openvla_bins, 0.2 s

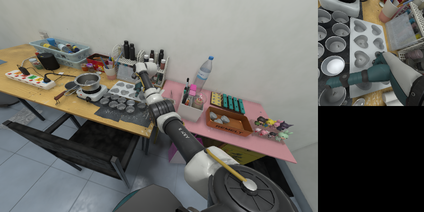R -134 -88 787, 0 85 53, -68 -39 63, 96, tips 95 -23 82, 20 42 63, 5 135 117, -12 104 122, -21 37 55. Base. Head -38 36. Camera 543, 13 -69 -72

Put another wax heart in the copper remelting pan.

130 124 124 129 128 127 254 128 128 128 128 128 128 128 129 128 128 128 128 128 128 128 128 128 128 128 128
